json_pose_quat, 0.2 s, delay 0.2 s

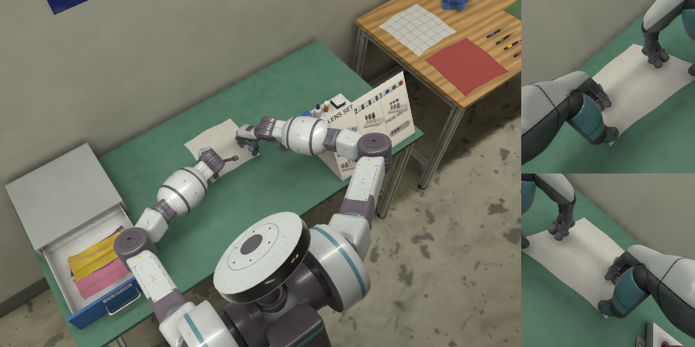R 814 -390 23, 0 -1 -100, 99 15 0, 50, tips 21 23 153, 30 94 155, 6 93 154. L 817 -202 24, 0 0 -100, -99 16 0, 50, tips 21 -22 153, 30 -93 155, 6 -93 155. Base. Camera -260 201 1742, 46 -27 -85, -57 -82 -5
{"right": {"position": [0.814, -0.390, 0.023], "rotation": [0.001, 0.651, 0.759, -0.003], "gripper": 0.050, "thumb": [0.021, 0.023, 0.153], "index": [0.030, 0.094, 0.155], "middle": [0.006, 0.093, 0.154]}, "left": {"position": [0.817, -0.202, 0.024], "rotation": [0.003, -0.647, 0.763, 0.000], "gripper": 0.050, "thumb": [0.021, -0.022, 0.153], "index": [0.030, -0.093, 0.155], "middle": [0.006, -0.093, 0.155]}, "base": [0.000, 0.000, 0.000]}

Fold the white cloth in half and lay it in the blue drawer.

{"right": {"position": [0.814, -0.390, 0.016]}, "left": {"position": [0.817, -0.202, 0.017], "thumb": [0.021, -0.023, 0.153], "index": [0.030, -0.094, 0.155]}}
